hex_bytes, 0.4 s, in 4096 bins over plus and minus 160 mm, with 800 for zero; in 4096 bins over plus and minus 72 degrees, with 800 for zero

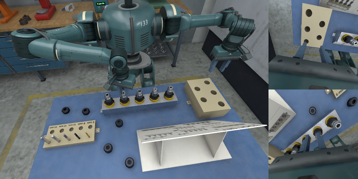R -65 504 396, 0 100 -1, -95 0 32, 24. L 398 453 502, 0 100 0, -100 0 -6, 46. Base. Camera 690, -2 77 64, 100 3 0

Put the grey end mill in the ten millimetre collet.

B8CB339048017F97A9C7D80080080080080080095A800800800
